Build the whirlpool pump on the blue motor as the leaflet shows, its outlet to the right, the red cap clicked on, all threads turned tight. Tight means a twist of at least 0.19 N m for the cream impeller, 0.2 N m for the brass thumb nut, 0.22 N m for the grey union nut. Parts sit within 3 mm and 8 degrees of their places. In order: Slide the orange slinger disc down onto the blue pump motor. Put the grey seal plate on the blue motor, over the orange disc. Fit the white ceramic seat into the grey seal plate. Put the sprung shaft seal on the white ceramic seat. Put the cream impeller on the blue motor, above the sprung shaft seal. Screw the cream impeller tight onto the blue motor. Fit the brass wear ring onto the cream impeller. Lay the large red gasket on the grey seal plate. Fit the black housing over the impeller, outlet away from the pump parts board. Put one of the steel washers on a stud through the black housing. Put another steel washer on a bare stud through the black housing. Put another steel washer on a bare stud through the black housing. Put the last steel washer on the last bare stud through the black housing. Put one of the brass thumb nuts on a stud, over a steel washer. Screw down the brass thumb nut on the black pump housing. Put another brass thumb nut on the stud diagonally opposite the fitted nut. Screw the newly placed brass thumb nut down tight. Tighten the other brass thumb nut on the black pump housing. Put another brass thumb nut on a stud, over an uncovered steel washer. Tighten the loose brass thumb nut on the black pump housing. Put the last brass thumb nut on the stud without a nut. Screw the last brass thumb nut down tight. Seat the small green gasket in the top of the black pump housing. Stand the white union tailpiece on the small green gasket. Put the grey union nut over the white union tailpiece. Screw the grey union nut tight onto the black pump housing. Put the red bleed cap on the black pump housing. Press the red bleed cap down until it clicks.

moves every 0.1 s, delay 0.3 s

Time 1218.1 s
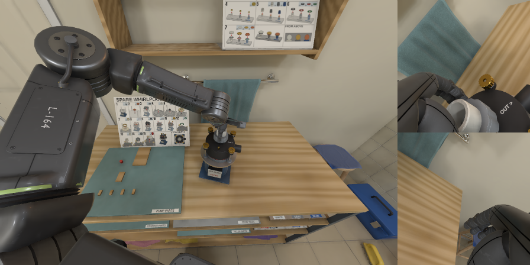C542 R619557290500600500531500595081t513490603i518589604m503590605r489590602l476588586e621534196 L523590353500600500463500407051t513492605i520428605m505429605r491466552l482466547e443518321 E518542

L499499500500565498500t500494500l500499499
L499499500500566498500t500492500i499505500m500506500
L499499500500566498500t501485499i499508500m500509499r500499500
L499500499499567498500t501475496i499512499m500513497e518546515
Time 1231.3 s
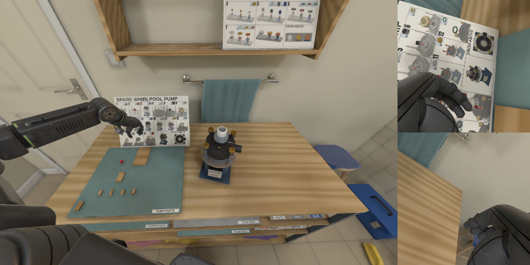C542 R619557290500600500531500595081t513490603i518589604m503590605r489590602l476588586e621534196 L421610371473596504440486421027t513480605i520441605m505441605r492467556l482467550e383553289 E518542

L459534482508476502500
L462533482508478502500
L467530483507481502500
L475529486506486502500
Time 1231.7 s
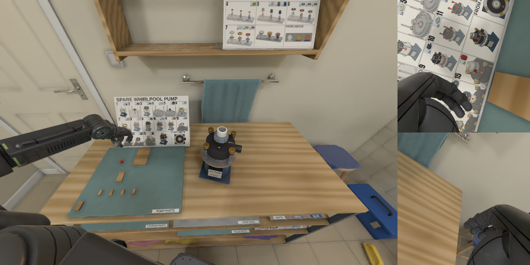C542 R619557290500600500531500595081t513490603i518589604m503590605r489590602l476588586e622534196 L407620366469595504463492408027t513480605i520441605m505441605r492467556l482467550e379556280 E518542

L483527490504490502500
L490520494
hold
hold
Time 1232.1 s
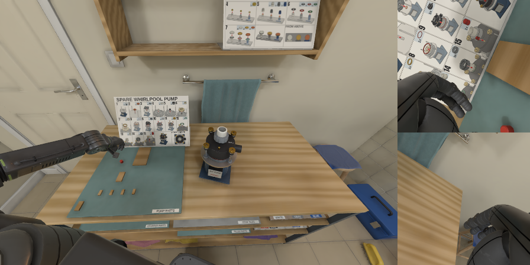C542 R619557290500600500531500595081t513490603i518589604m503590605r489590602l476588586e622534196 L397630362467594505482499402027t513480605i520441605m505441605r492467556l482467550e377558275 E518542

hold
L500500499
hold
hold
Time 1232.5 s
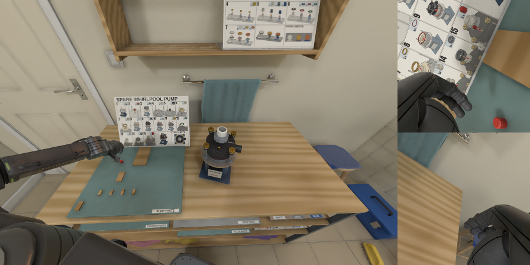C542 R619557290500600500531500595081t513490603i518589604m503590605r489590602l476588586e622534196 L395634361466594505485500401027t513480605i520441605m505441605r492467556l482467550e378558275 E518542

L501509500
L501519499500499499500
L501527499
L501530499
L501527499
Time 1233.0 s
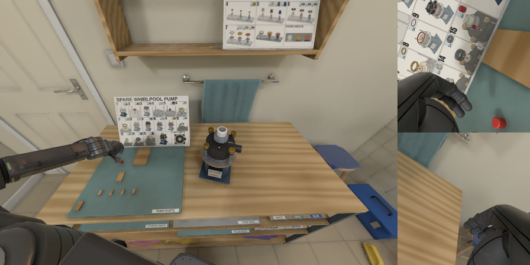C542 R619557290500600500531500595081t513490603i518589604m503590605r489590602l476588586e622534196 L395635361466594505485500401027t513480605i520441605m505441605r492467556l482467550e378558276 E518542

L501522499
L501513499
hold
L500502499
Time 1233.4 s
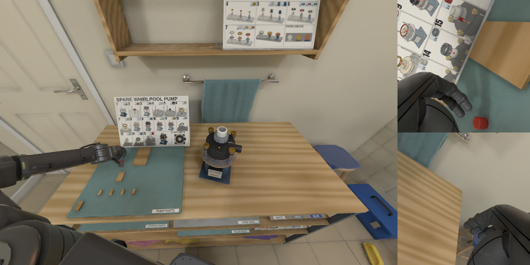C542 R619557290500600500531500595081t513490603i518589604m503590605r489590602l476588586e622534196 L396644361466594504486500401027t513480605i520441605m505441605r492467556l482467550e380558281 E518542

hold
hold
hold
hold
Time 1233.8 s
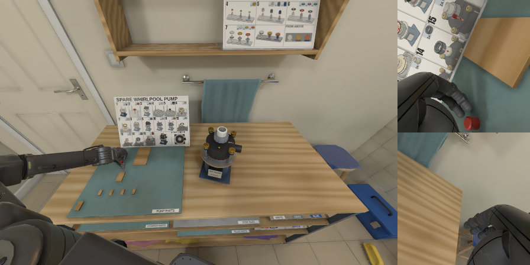C542 R619557290500600500531500595081t513490603i518589604m503590605r489590602l476588586e621534196 L396647361466594505486500401027t513480605i520441605m505441605r492467556l482467550e380558283 E518542

hold
L501499499
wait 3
Lt500496500i500502500m500503500
Lt500494500i500504500m500505500
hold
Lt500495500i500504500m500505500
Lt500495500i500504500m500505500
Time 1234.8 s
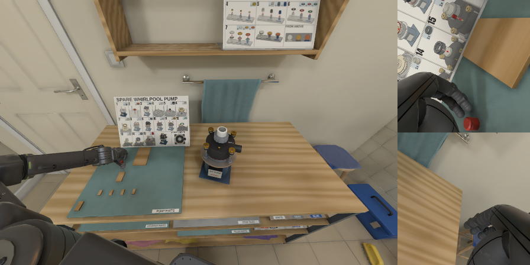C542 R619557290500600500531500595081t513490603i518589604m503590605r489590602l476588586e622534196 L396647361466594505486500401027t513480605i520441605m505441605r492467556l482467550e381558283 E518542

Li500504500m500505500
Lt499495500i500504500m500505500
Lt499500500i500504500m500500499
Li500504500m500500499
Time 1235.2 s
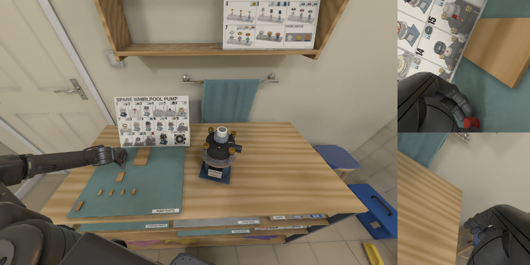C542 R619557290500600500531500595081t513490603i518589604m503590605r489590602l476588586e622534196 L396647361466594505486500401014t513473605i520446605m505447605r492467556l482467550e381558283 E518542

Li500504500
Li500505500
Lt501493498i500501499
Lt501488497i499502499m500503499r500499498l500500498
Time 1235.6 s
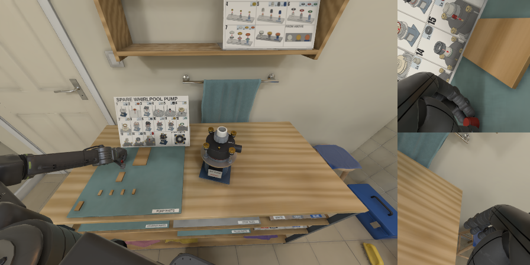C542 R619557290500600500531500595081t513490603i518589604m503590605r489590602l476588586e621534196 L396647361466594505486500401011t513473605i520450605m505448605r492467556l482467550e380558283 E518542

Lt502489497i499501499r500500497l501500498
Li499504499m500504499
Lt501491497i499505498m500505498r500500498l501500498
Lt501490497i499506498m500506498r500500498
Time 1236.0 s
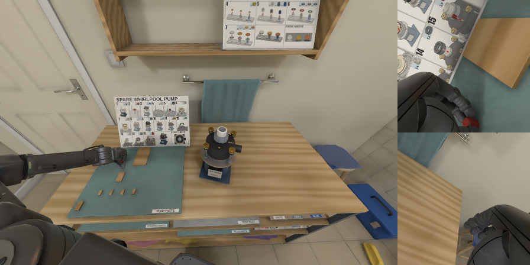C542 R619557290500600500531500595081t513490603i518589604m503590605r489590602l476588586e622534196 L396647361466594505486500401009t512471605i520452605m505448605r492466555l482467550e381558283 E518542

Lr500500498l500500498
Lr500500498l500500498
Lr500500498
hold
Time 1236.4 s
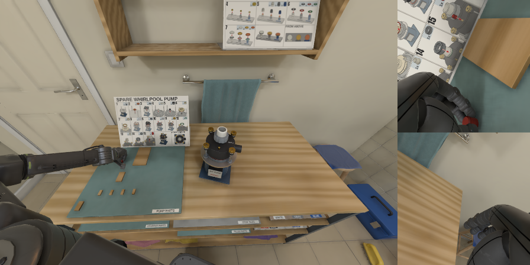C542 R619557290500600500531500595081t513490603i518589604m503590605r489590602l476588586e622534196 L396647361466594505486500401008t513470604i520451605m505448605r492466552l483467547e381558283 E518542

L501497500r500500498l500499498
L504486500500501500500
L510472501500503499500
L523460503500507498500
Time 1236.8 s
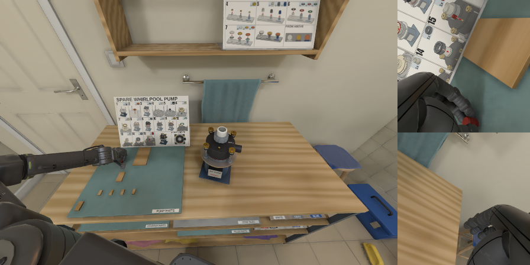C542 R619557290500600500531500595081t513490603i518589604m503590605r489590602l476588586e622534196 L396647361466594505486500401008t513470604i520452605m506449605r492467550l482467545e381558283 E518542

L538454505499511498500r499499499l500499499
L550452506498515497500t501489496m499506497
L557452505498518497500t501487496i499506498m499507497
L560453504498519497500t501486495i499507497r500499499
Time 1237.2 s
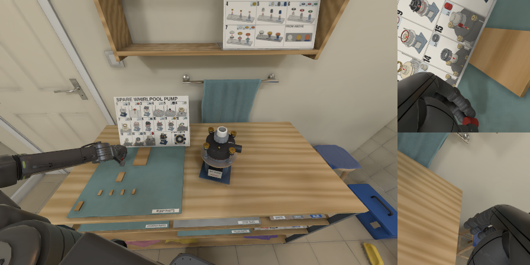C542 R619557290500600500531500595081t513490603i518589604m503590605r489590602l476588586e622534196 L399641361467594505484500401008t513470605i520452605m506449605r492467549l482466544e379558280 E518542

L562454502498520497500m500507497
L563455499498520497500r500499499
L564456498499521497500i499505498r500499500
L565457495499521497500
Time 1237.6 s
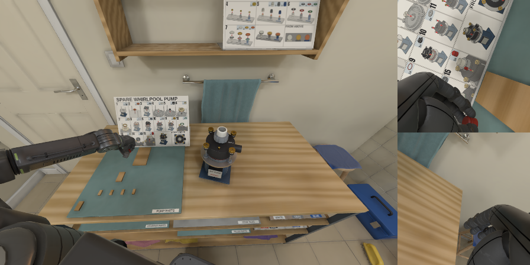C542 R619557290500600500531500595081t513490603i518589604m503590605r489590602l476588586e621534196 L415626364471595509467499406007t513470604i520452605m505449605r491466548l482465543e379557280 E518542

L565458494499522497500
L566460492499523497500
L566462490500523498500
L567463489500524498500
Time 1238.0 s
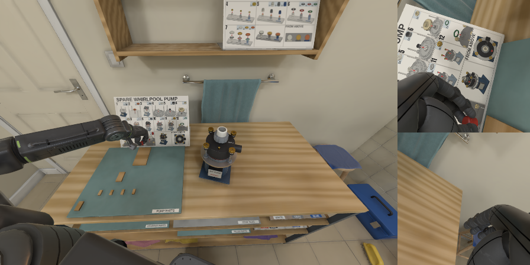C542 R619557290500600500531500595081t513490603i518589604m503590605r489590602l476588586e621534196 L434613364476596513448499415006t513470604i520453605m505449605r492465547l482465543e381555285 E518542

L568465487501524498500
L569467486501525499500e524483533
L569470484501525499500e528480534
L569472483502525499500
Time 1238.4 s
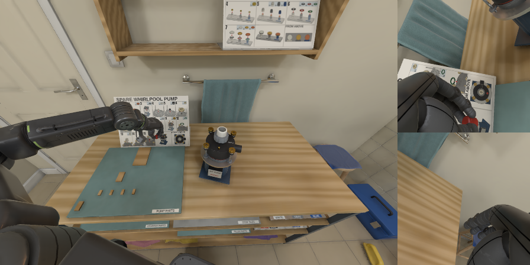C542 R619557290500600500531500595081t513490603i518589604m503590605r489590602l476588586e621534196 L455601361482597518429499430006t513470604i520453605m505449605r492464547l482465543e386552294 E518542

L569475481502525499500
L569478479503525500500
L569481477503525500500
L569485474503525500500t500487495m500508496
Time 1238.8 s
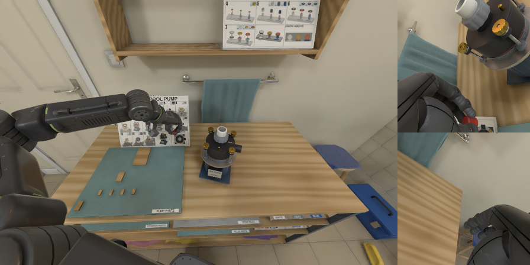C542 R619557290500600500531500595081t513490603i518589604m503590605r489590602l476588586e621534196 L476591357488596523413501451006t513470604i520453605m505449605r492464547l482465543e394546304 E518542

L567488472503525500500e546486529
L562492471504524501500e545486525
L555496473504521501500
L542504478503516501500
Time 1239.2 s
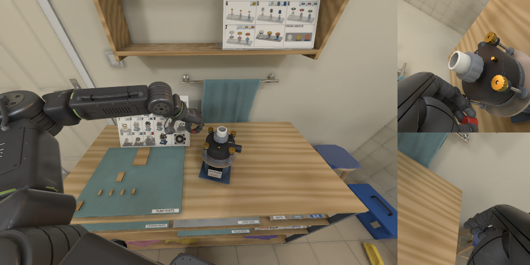C542 R619557290500600500531500595081t513490603i518589604m503590605r489590602l476588586e621534196 L498585351494596529403501476006t513470604i520453605m505449605r492464547l482465543e406542314 E518542

L529511483502512500500
L516511490t499489497i499504499m500507497
Lt499492498i499503499m500506498
hold
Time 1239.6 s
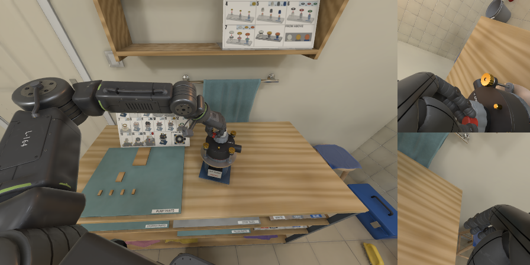C542 R619557290500600500531500595081t513490603i518589604m503590605r489590602l476588586e621534196 L516583343499594533400500499007t513470604i520453605m505449605r492464547l482465543e419538321 E518542

Lt500491497
L499500499t500490497m500506497
hold
hold
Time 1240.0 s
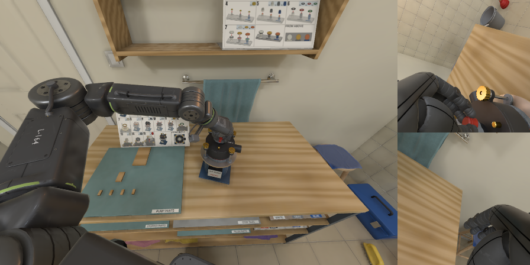C542 R619557290500600500531500595081t513490603i518589604m503590605r489590602l476588586e621534196 L520586341501594534400500505007t512471605i520453605m505449605r492464547l482465543e422539323 E518542

hold
L498500499
hold
L498500500
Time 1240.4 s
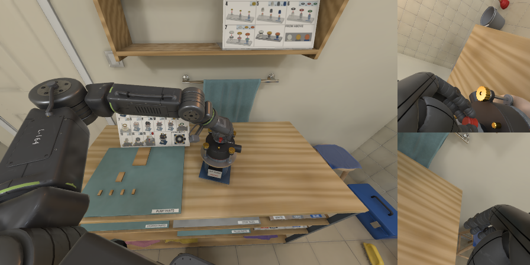C542 R619557290500600500531500595081t513490603i518589604m503590605r489590602l476588586e621534196 L520586341502594534400500505007t512471605i520453605m506449605r492464547l482465543e422539323 E518542

hold
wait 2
L498501499499504500500
L498502498498509501500
L497503498496514501500
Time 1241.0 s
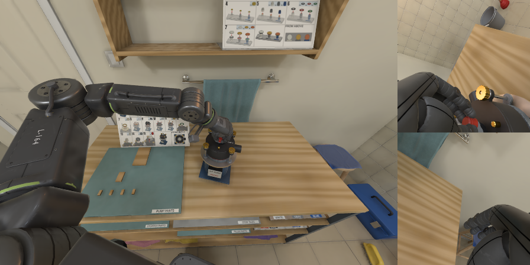C542 R619557290500600500531500595081t513490603i518589604m503590605r489590602l476588586e621534196 L520586341502594534400500505007t512471605i520453605m506449605r492464547l482465543e422539323 E518542

L497504499495517501500
L496505499494518501500
L496505499495519501500t501489497
L497505499495517501500t501488496i499504499m499507497
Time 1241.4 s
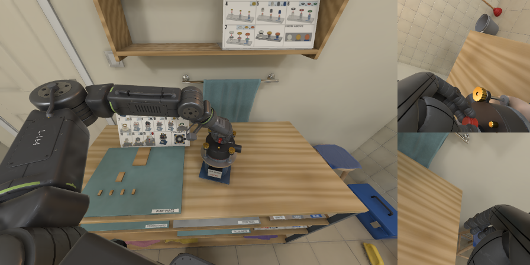C542 R619557290500600500531500595081t513490603i518589604m503590605r489590602l476588586e621534196 L520587341504595531401499514007t512471605i520453605m506449605r492464547l482465543e422540323 E518542

L497505499496515500500t501486495i499505498
L498507498497512500500m499508496
L498509498498509500500t501489496i499504498m500507497
L498508499t501491497i499503499m500506497
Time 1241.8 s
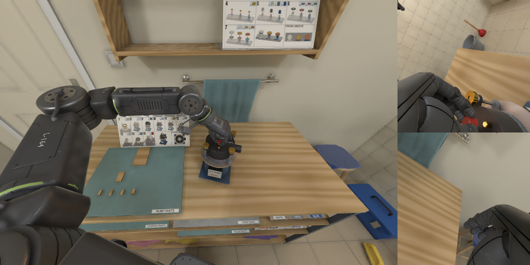C542 R619557290500600500531500595081t513490603i518589604m503590605r489590602l476588586e621534196 L519589340508597525405499532007t512470605i520453605m505449605r492464547l482465543e422544324 E518542

hold
Lt500491497
hold
L499499499
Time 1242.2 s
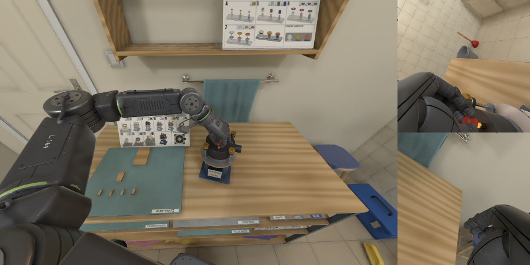C542 R619557290500600500531500595081t513490603i518589604m503590605r489590602l476588586e621534196 L519591340510597522409500541007t513470605i520453605m505449604r492464547l482465543e422547324 E518542

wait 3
L499500499
L499502500
L499504500e503499501
L499505500
L500504500
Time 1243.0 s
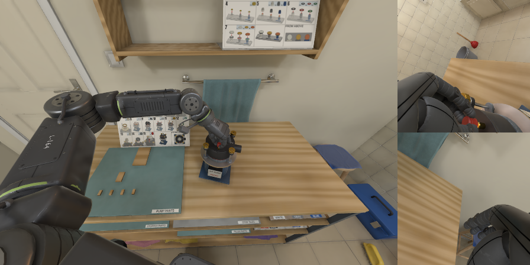C542 R619557290500600500531500595081t513490603i518589604m503590605r489590602l476588586e621534196 L519592340510597522409500541007t513470605i520453605m505449604r492464547l482465543e422547324 E518542

L499504499
L499503499
L499503499
L499503499
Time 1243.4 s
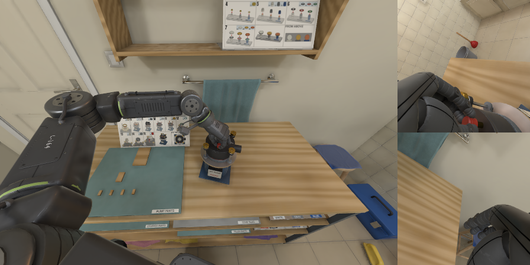C542 R619558290500600500531500595081t513490603i518589604m503590605r489590602l476588586e621534196 L519593340510597521409500542007t513470605i520453605m505449604r492464547l482465543e423547324 E518542

hold
L499503499
hold
L499503499
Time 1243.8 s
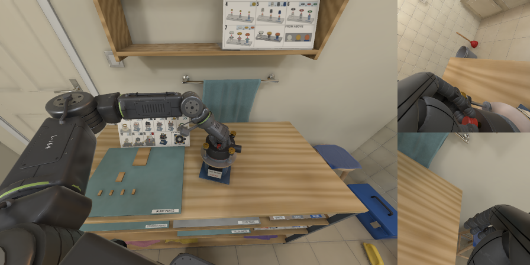C542 R619558290500600500531500595081t513490603i518589604m503590605r489590602l476588586e621534196 L519594340510597522409500541007t513470605i520453605m505449604r492464547l482465543e423548325 E518542

L499503499t499491497m500505498
hold
hold
hold
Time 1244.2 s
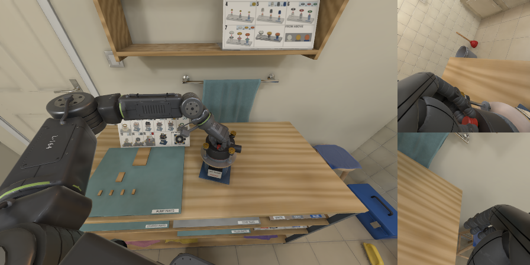C542 R619558290500600500531500595081t513490603i518589604m503590605r489590602l476588586e621534196 L519595340510597522409500541007t513470605i520453605m505449604r492464547l482465543e423548325 E518542

hold
hold
Lt500492498i499503499
Lt500497499i500501499m500502499
